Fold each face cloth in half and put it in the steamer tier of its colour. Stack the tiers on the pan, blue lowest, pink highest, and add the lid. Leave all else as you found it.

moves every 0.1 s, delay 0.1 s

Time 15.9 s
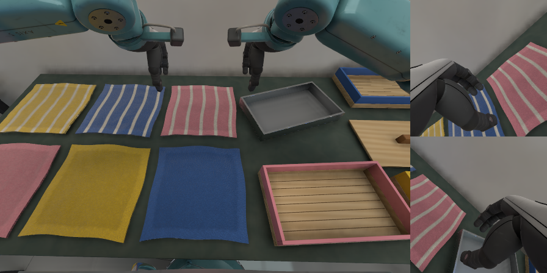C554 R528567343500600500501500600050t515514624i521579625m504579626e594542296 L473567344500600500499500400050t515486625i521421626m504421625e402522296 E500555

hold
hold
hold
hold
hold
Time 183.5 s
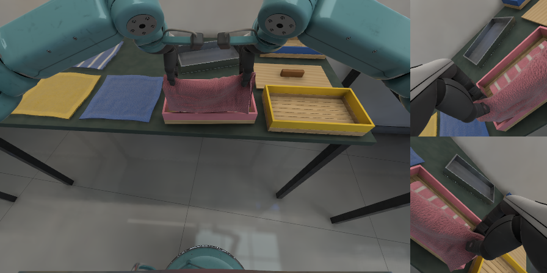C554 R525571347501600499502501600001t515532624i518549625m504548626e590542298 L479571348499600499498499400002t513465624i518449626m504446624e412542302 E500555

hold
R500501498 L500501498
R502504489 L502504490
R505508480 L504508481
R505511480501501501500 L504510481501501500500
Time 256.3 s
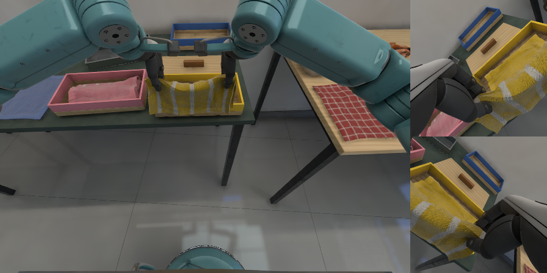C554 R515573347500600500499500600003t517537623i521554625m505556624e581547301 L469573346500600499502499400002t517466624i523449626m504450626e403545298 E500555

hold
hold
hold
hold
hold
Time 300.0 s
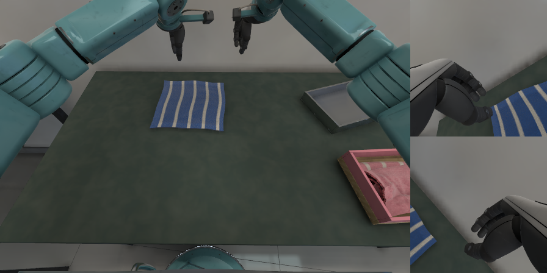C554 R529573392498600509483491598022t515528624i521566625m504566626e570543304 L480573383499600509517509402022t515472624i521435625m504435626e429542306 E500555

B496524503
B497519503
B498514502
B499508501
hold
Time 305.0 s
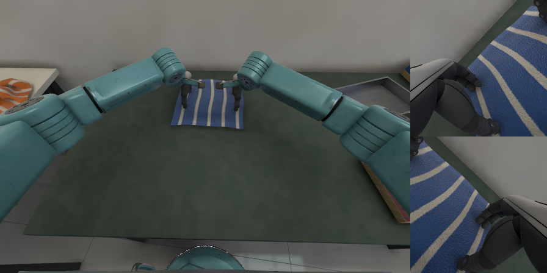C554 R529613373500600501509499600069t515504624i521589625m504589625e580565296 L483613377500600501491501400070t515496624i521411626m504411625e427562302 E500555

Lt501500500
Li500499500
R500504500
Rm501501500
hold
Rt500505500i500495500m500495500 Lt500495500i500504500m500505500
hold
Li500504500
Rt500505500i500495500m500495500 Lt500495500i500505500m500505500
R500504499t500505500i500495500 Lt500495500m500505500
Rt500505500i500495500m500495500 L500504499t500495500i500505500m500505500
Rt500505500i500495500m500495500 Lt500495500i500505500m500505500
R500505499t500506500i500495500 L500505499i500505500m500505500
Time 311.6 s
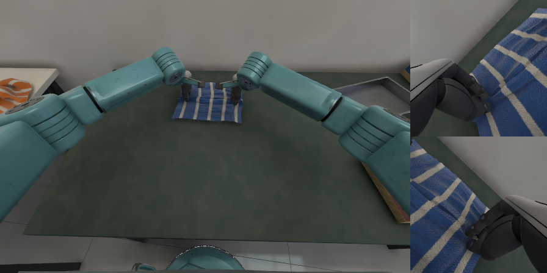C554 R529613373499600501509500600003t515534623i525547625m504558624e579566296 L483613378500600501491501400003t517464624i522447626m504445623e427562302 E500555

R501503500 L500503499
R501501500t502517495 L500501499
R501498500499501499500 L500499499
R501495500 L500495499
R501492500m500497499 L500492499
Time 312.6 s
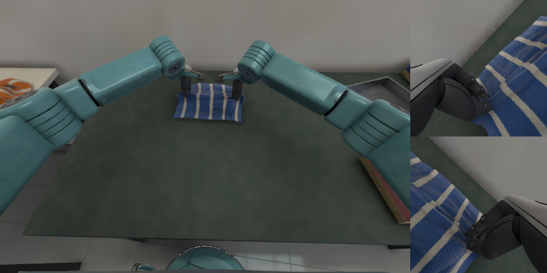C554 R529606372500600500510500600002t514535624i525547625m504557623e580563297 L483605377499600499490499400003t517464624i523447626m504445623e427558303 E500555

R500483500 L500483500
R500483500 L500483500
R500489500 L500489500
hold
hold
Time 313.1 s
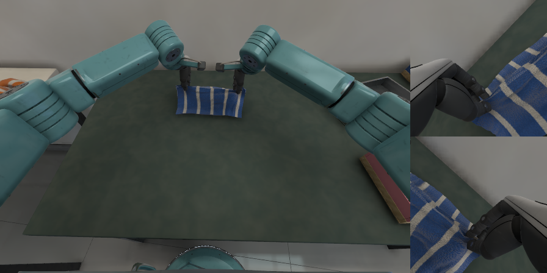C554 R529599372500600500510500600002t514535624i525547625m504557623e580560298 L483599377499600499490499400003t517464624i523447626m504445623e426556304 E500555

hold
hold
R500487500 L500487500
R500474500 L500473500
R500468500e501482504 L499468500501499499500e498482503
R500471500500499500500 L499471500
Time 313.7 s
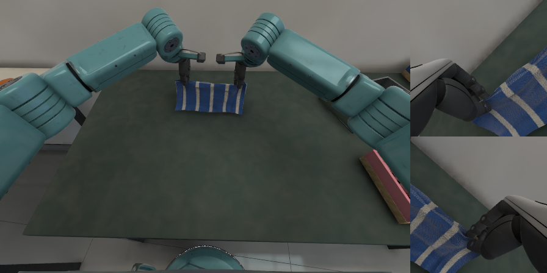C554 R529592372500600500510500600002t514535624i525547625m504557623e580558299 L483592377499600499490499400003t517464624i523447626m504445623e426553304 E500555

R500474500 L500475500
R500478500 L500478500
R500481499500497500500 L500481498500497500500
R500483498500494500500 L500483495500494500500
R501485496500493500500 L501485491500493500500
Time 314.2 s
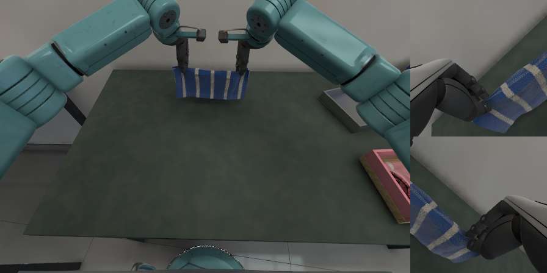C554 R529580372500600500506500600002t514535624i525547625m504557623e580551301 L483580376500600500494500400002t517464624i523447626m504445623e426547305 E500555

R500485494500493500500 L501485486500493500500
R499486491500493500500 L500487482500493500500
R499488490500493500500 L500488479500493500500
R500490489500493500500 L501490475500493500500
R500491487500493500500 L502491472499493500500
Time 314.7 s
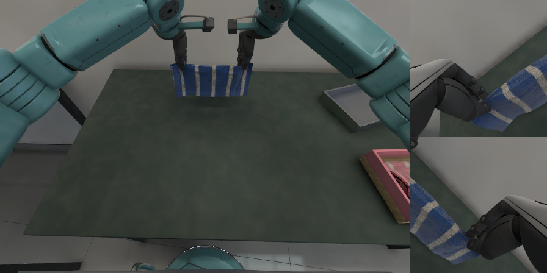C554 R528572368500600500492500600002t514535624i525547625m504557623e584548300 L483572366501600501508501400002t516464624i523448626m504445623e424544305 E500555

R500493486500493500500 L502494470499493500500e495497500
R499496486499493500500 L501496470499493501500
R500499491 L500498481
R500499497e503496499 Lm501503499
hold
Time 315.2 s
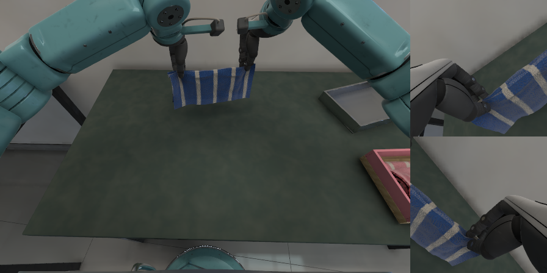C554 R528570362500600500483500599001t514535624i525547625m504556623e588548298 L483570355500600500517500401003t516464624i523448626m504445623e422543305 E500555

L500501500
R500501500500499500500 L500501500500500500500t501482494
hold
L500500500
Li497515494
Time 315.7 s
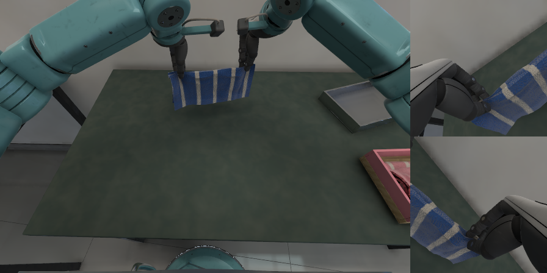C554 R528570362500600500483500598001t514535624i525547625m504556623e588547298 L483570355500600500517500401002t516463624i523447626m505445624e422543305 E500555

hold
B500499500
B501495499
Li498515494 B501490498
Lt502481493 B502484497
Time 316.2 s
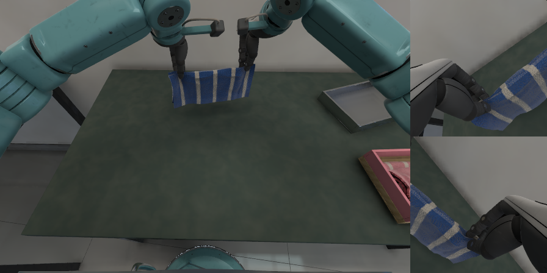C554 R528570362500600500483500598001t514535624i525547625m504556623e588547298 L483570355500600500517500401002t515464624i522448626m505445624e422543305 E500555

Lm500504499 B503478497
B504473496
Li496515494 B504468495
B505463494
B506459493
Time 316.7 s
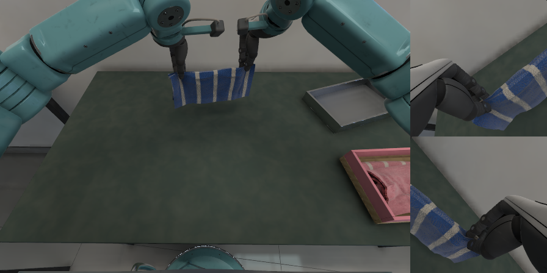C554 R528570362500600500483500598001t514535624i525547625m504556623e588547298 L483570355500600500517500401002t515465625i522449626m505446624e422544305 E500555

Lt502479493i498515494m500504499 B506454492
B506450491
B507446491
Lt501478492m500504498 B508442490
Li494514494m500504498 B508439490
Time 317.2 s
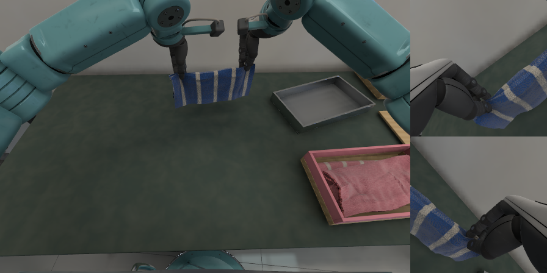C554 R528570362500600500483500598001t514535624i525547625m504556623e588547298 L483570355500600500517500401001t517465625i525450625m505447624e422543305 E500555

Lt500478492 B508436490
B509434489
B509432488
Li496515493 B509430488
B509428488
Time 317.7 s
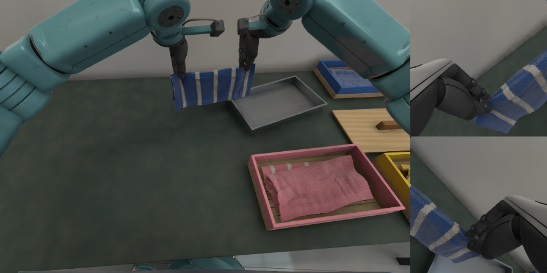C554 R528570362500600500483500598001t514535624i525547625m504556623e584547298 L483570355500600500517500401001t516464625i523450626m504448624e418543304 E500555

Li497516493 B509428488
B509428488
B510428488
B510428488
B509428488
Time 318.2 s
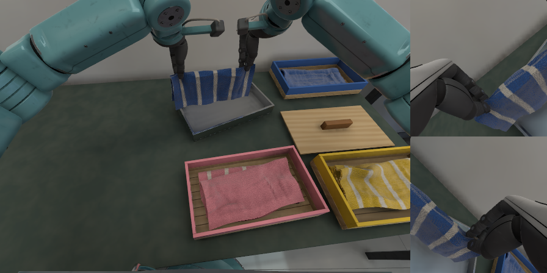C554 R528570362500600500483500598001t514536623i525547625m504556623e588547298 L483570355500600500517500401001t514464625i520448626m504447624e422543305 E500555

B509430488
B509432489
B508434489
B508436489
B508439490
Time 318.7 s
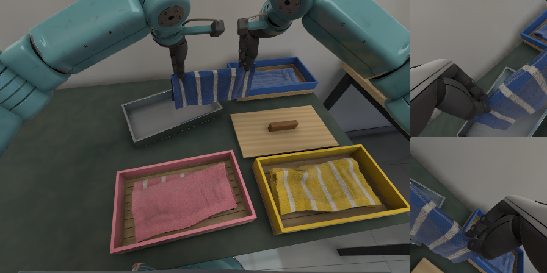C554 R528570362500600500483500598001t514536623i525547625m504556623e588547298 L483570355500600500517500401001t514464625i520448626m504447624e422543305 E500555

B508443491
B507447491
B506451492
B506455492
B506459493
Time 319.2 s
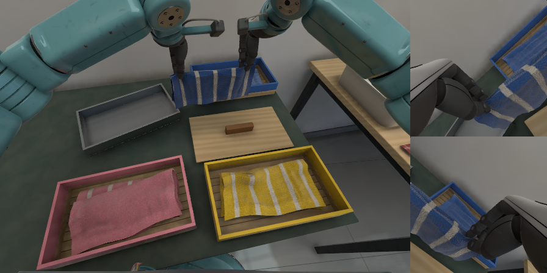C554 R528570362500600500483500598001t514536623i525547625m504556623e588548298 L483570355500600500517500401001t515464625i520448626m504447624e422543305 E500555

B505464494
B504469495
B503474496
B503480497
B502485497
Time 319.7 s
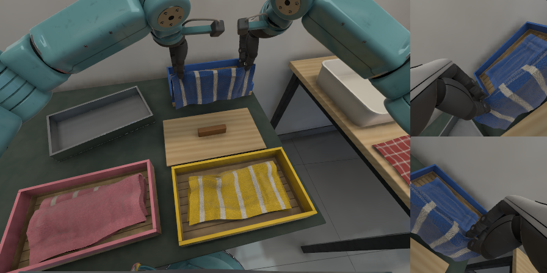C554 R528570362500600500483500598001t513536623i525547625m504556623e588548298 L483570355500600500517500401001t515464625i520448626m504447624e422543305 E500555

L499500500 B501491498
B501496499
hold
hold
hold
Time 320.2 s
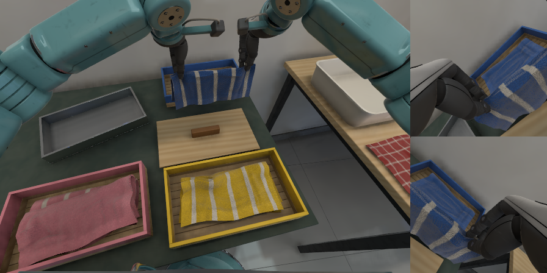C554 R528570362500600500483500598001t513536623i525547625m504557623e588547298 L483570355500600500517500401001t515464625i520448626m504447624e422543305 E500555

hold
hold
hold
hold
hold
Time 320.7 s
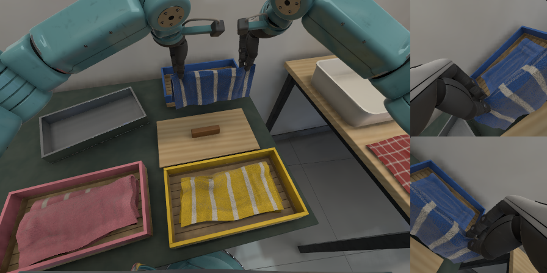C554 R528570362500600500483500598001t513536623i525547625m504556623e588547298 L483570355500600500517500401001t515464625i520448626m504447624e422543305 E500555

hold
hold
hold
hold
hold
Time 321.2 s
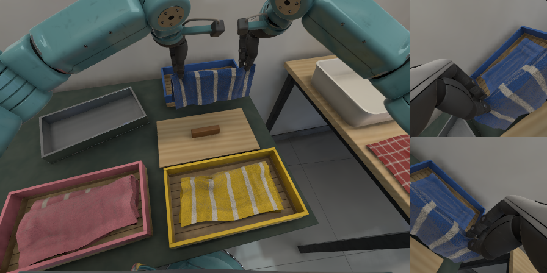C554 R528570362500600500483500598001t513536623i525547625m504557623e588547298 L483570355500600500517500401001t515464625i520448626m504447624e422543305 E500555

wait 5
B503500500
B513500500
B524500500
B526500500
B516500500
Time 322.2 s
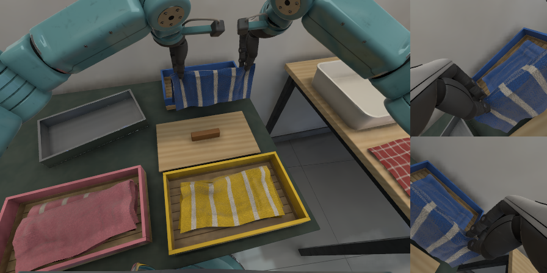C554 R528570362500600500483500598001t513536623i525547625m504557623e588548299 L483570355500600500517500401001t515464625i520448626m504447624e422544306 E500555

hold
hold
hold
hold
hold
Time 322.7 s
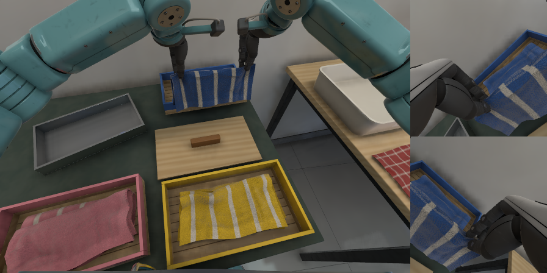C554 R528570362500600500483500598001t513536623i525547625m504556623e588548298 L483570355500600500517500401001t515464625i520448626m504447624e422543305 E500555

hold
hold
R497512499500499500500 L498513497500499500500
R495524498 L496524494
R495528498500499500500 L496528495500499500500
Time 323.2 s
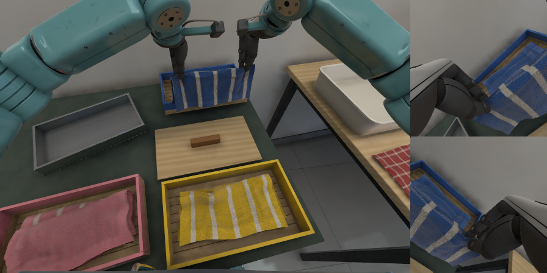C554 R527573362500600500482500598001t513536623i525547625m504557623e588550298 L483574354500600500518500402001t515464625i520448626m504447624e421547304 E500555

R497524500500499500500 L496524498500498500500
R497521504502499501500 L497521504502499500500
R497519510504499501500 L497518510504500500500
R496516518505500501500 L496517518504500501500
R495515524504500501500 L495515524504500501500
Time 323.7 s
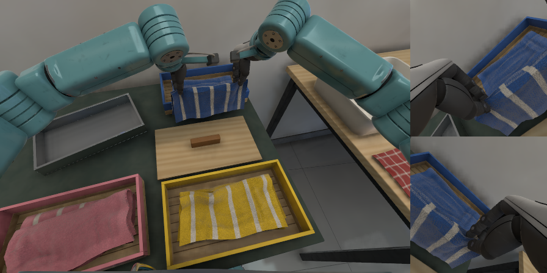C554 R526585365499600503480497598001t513536623i525547625m504557623e587556297 L481585356500600504519504402001t515464625i520448626m504447624e419553303 E500555

R495514526504500501500 L495514526504500501500
R495513526505500501500 L494513526505500501500e502502500
R495513524505500501500 L495513524505500501500e502502500
R495514522505500501500 L495513522505500501500e503504500
R496514520505500501500 L495514520505500501500e504506500
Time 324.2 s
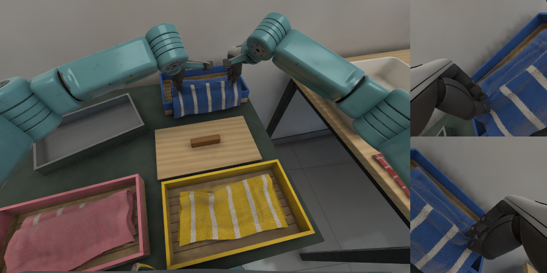C554 R523592378498599511481489597001t513536623i525547625m504557623e580559299 L478592369498599511519511403001t515464625i520448626m504447624e421555303 E500555

R496513520505500501500 L495513520505500501500e504505499
R496512519505500501500 L496512518505500501500e505505500
R497511517505500501500 L497511517505500501500
R497509514505500501500 L497509514505500500500
R497506512505500501500 L497506512505500500500
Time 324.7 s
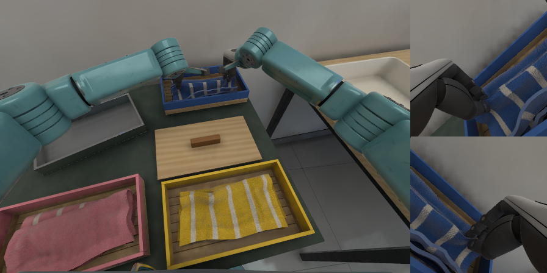C554 R521599388496598519481480596001t513536623i525547625m504557623e574561299 L476599380496598519519520404001t515463625i520448626m504447624e423557303 E500555

R497505510505500501500 L497505510505500501500
R498505509504500501500 L498505510504500501500
R499505509504500501500 L498505509504500501500
R498504510505500501500 L498505509505500501500
R498505511504500501500 L498506510504500501500
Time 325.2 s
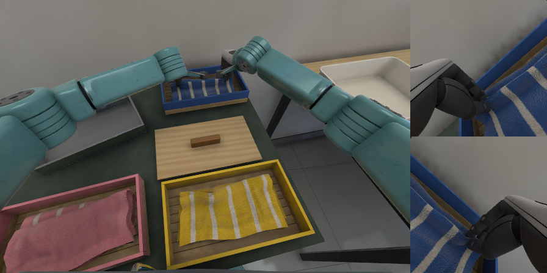C554 R520602394495596527481473594001t513536623i525547625m504557624e570563299 L475601385495596527519528406001t515463625i520448626m504447625e425559302 E500555

R498506511503500501500 L498506511503500501500
R498506511503500500500 L497506511
R498505510 L497505510502500500500
R498503507501500500500 L498503507502500500500
hold
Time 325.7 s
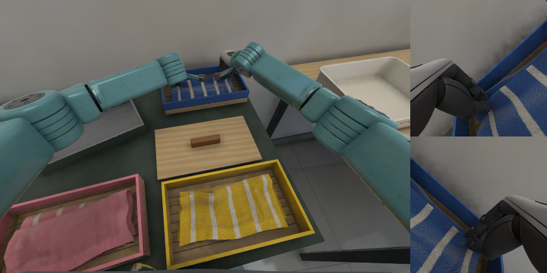C554 R519604399494595531481468593001t513536623i525547625m504557624e565563300 L474604390494595531519532407001t515463625i520448626m504447625e428560303 E500555

hold
hold
Rt503514496i495490496 Lt502482493i500515494m500503498
Rt503505499i496499499m500503501 Lt501492497i501502499m500497500
Rt502496500i498512501m500507501 Lt500504499i500494499m500490500
Rt503492501i499516501m500508501 Lt499508500i499492499m500489501
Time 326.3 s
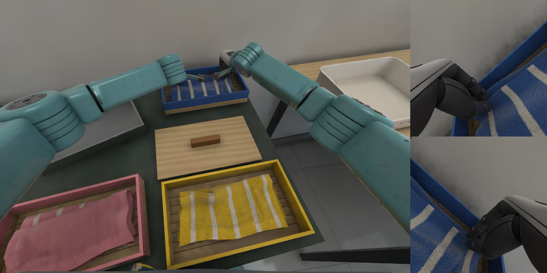C554 R518604400494595532482468593004t512536623i522550626m504560624e564563300 L474604391494595532519533407004t515463624i522445627m504443625e428560302 E500555

Rt504491501i499517500m500507501 Lt500510500i499484500m500489501
Ri499512499m500503501 Li499488499m500495500
R500500500t500498500i499504499 Lt500503500i500494500m500499500
Li500501499
Ri500499500
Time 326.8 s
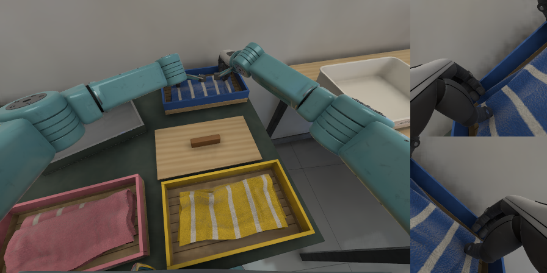C554 R519604400494595532482468593022t515528624i521566625m504566626e564563300 L474604391494595532518533407023t515472624i521434625m504435625e428560302 E500555

hold
Li500501500
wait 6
R499500500
hold
hold
hold
R500497501 L500497501
R500494502 L501494503
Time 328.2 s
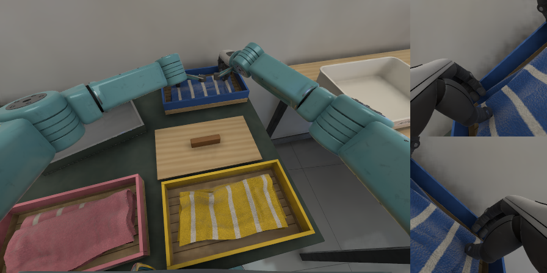C554 R518604400494595532482468593022t515528624i521565625m504566626e564563300 L474604391494595532518533407022t515472624i521435625m504435625e428560303 E500555

R501490502 L501490503
R501488501 L500487501
R502484498 L499483498
R502480496e511491502 L499480495499500500500e494488502
R504477494499500500500 L500477493498500500500e492486502
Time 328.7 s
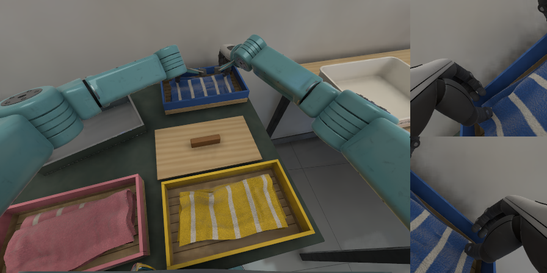C554 R519599400494595532482468593022t515528624i521565625m504566626e565561301 L474599392494594532518533407022t515472624i521435625m504435625e427558303 E500555

R505475492 L500475491e491487501
R506477490499496499500 L498477489499503501500
R506478490500493497500 L498478488499507502500
R507480489500491497500 L497480487499509503500
R508480488501491497500 L497480486499509503500
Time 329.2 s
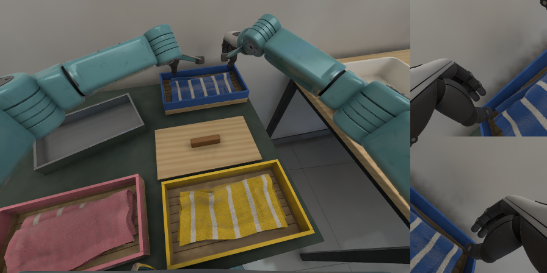C554 R522586396494595531475469592022t515528624i521565625m504566626e576555301 L473586386494595530512531406022t515472624i521435625m504435625e419551303 E500555

R510480487501491497500 L497481484499509503500
R510483487500491497500 L497483484499509502500
R507490492 L498490490
R502497497 L499497497500502501500
hold
